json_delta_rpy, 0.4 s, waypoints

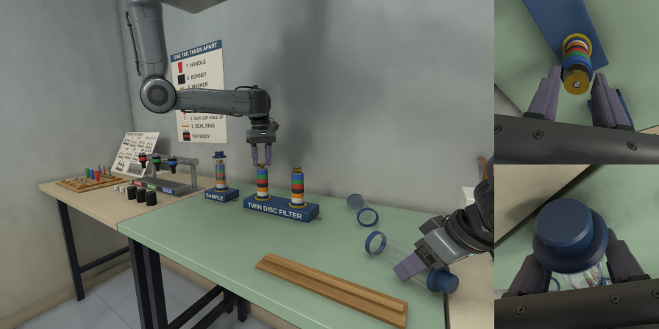R 169 -380 824, 30 49 -82, -86 52 0, 60. L 337 93 970, 0 -1 -100, -79 61 -1, 37. Base. Camera -367 -381 1130, 78 60 -19, 60 -80 -4

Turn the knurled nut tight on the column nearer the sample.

{"right": {"position": {"x": -0.1, "y": 0.3, "z": -0.3}, "grip": 0.53}, "left": {"rotation": {"roll": 0.0, "pitch": 0.0, "yaw": 41.4}, "grip": 0.00}, "base": {"forward": 0.1, "left": 0.0, "turn_left": 0.0}}
